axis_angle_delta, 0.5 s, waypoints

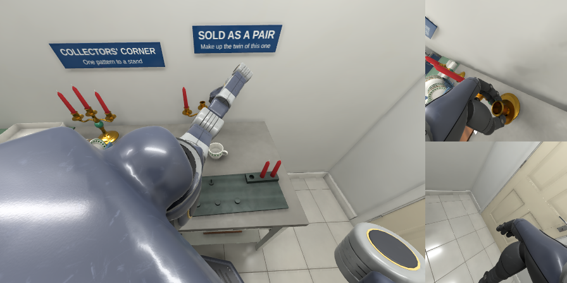R 398 -338 192, 0 0 -100, 100 0 0, 96, tips 15 -12 123, 21 106 124, 4 106 125, -13 107 122, -28 104 102. L 519 642 186, 0 0 -100, 45 -89 0, 24, tips 15 -26 124, 23 -66 126, 7 -65 126, -10 -40 66, -21 -39 60. Base. Head 55 46. Camera 80 68 663, 39 57 -72, 82 -57 0

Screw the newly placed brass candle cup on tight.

right position: 0.0 0.0 0.0; rotation: 0.81 -0.58 0.06 0.1
left position: 0.0 0.0 -0.1; rotation: 0.00 0.01 -1.00 33.2; gripper: 0.8; thumb: 0.0 -0.9 -0.2; index: 0.0 0.6 -0.1; middle: 0.0 0.2 -0.1; ring: 0.0 0.0 -0.5; little: 0.1 0.0 -0.5
base: 0.0 0.0 0.0
